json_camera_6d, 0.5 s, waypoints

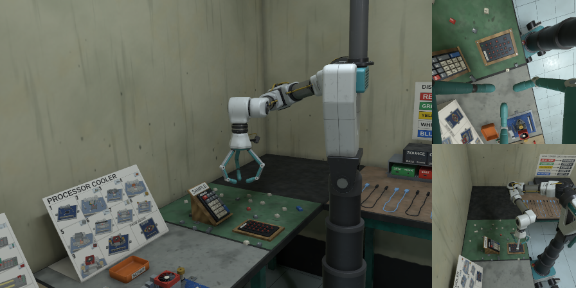R 90 160 1473, 2 99 14, 11 14 -98, 40, tips 0 -26 167, 23 13 167, -22 13 168. Base. Camera 724, -6 -97 -24
{"arm": {"position": [0.090, 0.160, 1.473], "rotation": [0.994, -0.040, 0.102, 0.106, 0.140, -0.984], "gripper": 0.040, "thumb": [0.000, -0.026, 0.167], "index": [0.023, 0.013, 0.167], "middle": [-0.022, 0.013, 0.168]}, "base": [0.000, 0.000, 0.000]}

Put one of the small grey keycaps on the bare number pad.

{"arm": {"position": [0.099, 0.148, 1.490], "rotation": [0.983, -0.098, 0.153, 0.171, 0.223, -0.960], "gripper": 0.039, "thumb": [0.000, -0.026, 0.167], "index": [0.023, 0.013, 0.167], "middle": [-0.022, 0.013, 0.168]}, "base": [0.000, 0.000, 0.000]}
